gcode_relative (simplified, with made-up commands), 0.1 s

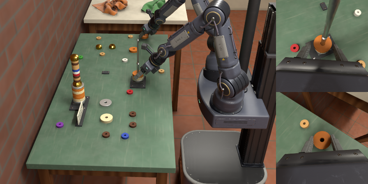R 480 -523 787, 42 -50 -76, -76 -65 0, 51. L 487 15 819, 57 -30 -76, -47 -88 0, 69. Base. Camera 430 1582 1760, 4 -83 -56, -100 -4 0

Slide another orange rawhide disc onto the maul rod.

T1 G91 G1 X1.2 Y16.7 Z11.8 A0.1 B-0.2 C2.8 S40.9
T2 G91 G1 X-5.5 Y17.8 Z1.4 A0.2 B-0.2 C1.7 S74.6
